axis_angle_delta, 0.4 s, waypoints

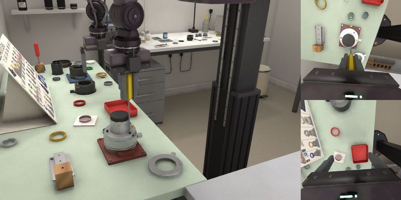R 380 -201 174, 0 0 -100, -100 0 0, 110. L 389 138 193, 0 0 -100, -100 -9 0, 20. Base. Camera 611 774 471, -38 -84 -40, -91 41 1

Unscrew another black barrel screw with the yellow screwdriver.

right position: 0.0 0.0 0.0
left position: -0.3 -0.3 0.0; rotation: -0.01 0.01 -1.00 39.8; gripper: 0.0
base: 0.0 0.0 0.0
